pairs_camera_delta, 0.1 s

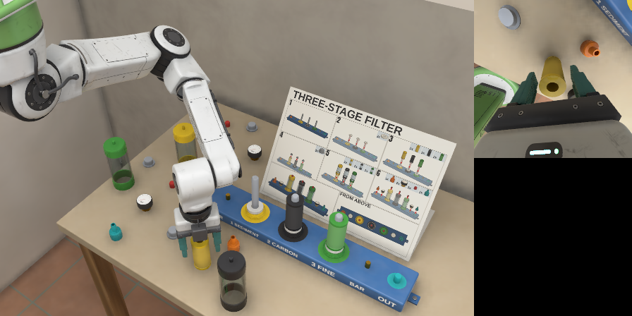R -85 207 1167, 3 74 68, 98 -14 12, 66. Base. Camera 1002, -3 -74 -68

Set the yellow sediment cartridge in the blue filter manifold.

position x=+0 y=+0 z=+0 grip=-28 | base forward=+0 left=+0 turn_left=+0.0
